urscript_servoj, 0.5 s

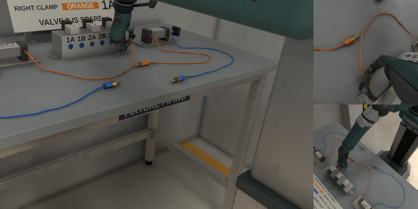R joints 16 78 65 24 -121, 669 -217 31, 32 -63 -70, -5 73 -68, 0, tips 19 38 106, 20 48 107, 7 45 63. Torso joints 818. Camera -226 463 358, 66 -62 -43, -65 -75 9
servoj([0.2858, 1.3571, 1.1267, 0.4195, -2.1112])
rq_move(255)
set_thumb([0.019, 0.038, 0.106])
set_index([0.020, 0.048, 0.107])
set_middle([0.007, 0.045, 0.063])
set_torso([0.818])

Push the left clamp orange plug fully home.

servoj([0.2854, 1.3530, 1.1347, 0.4174, -2.1108])
set_thumb([0.019, 0.048, 0.101])
set_index([0.022, 0.041, 0.101])
